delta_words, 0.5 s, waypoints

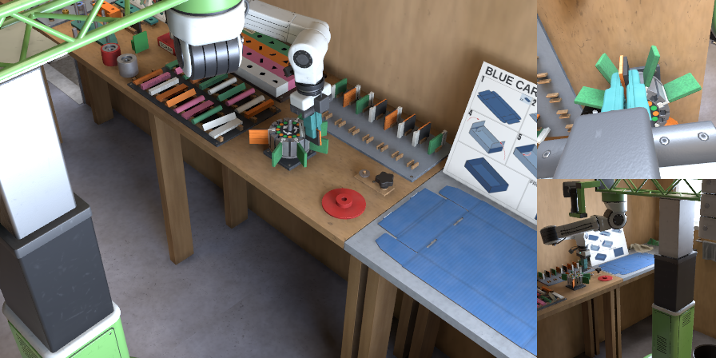R 98 1045 1388, 9 100 0, -73 6 -68, 7. Base. Camera 1161, -1 65 76, 100 1 0

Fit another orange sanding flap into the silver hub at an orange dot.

R left 5 down 7 away 1 tipleft 1 close 7 B500500500
